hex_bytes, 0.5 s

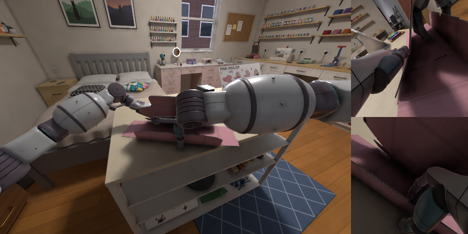R 23 363 398, -1 100 4, 4 -4 100, 49, tips 21 24 153, 30 92 155, 6 94 154. L -137 397 556, 23 97 0, -97 23 -7, 31, tips 65 -132 89, 38 -177 120, 6 -189 126. Base. Head 1 32. Camera 1185, 0 53 85, 100 0 0

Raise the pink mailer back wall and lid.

8008008008008008007527FC7EF80780180E7FC800800800800800800800800800AA684E833816800800800800800800800800800800800
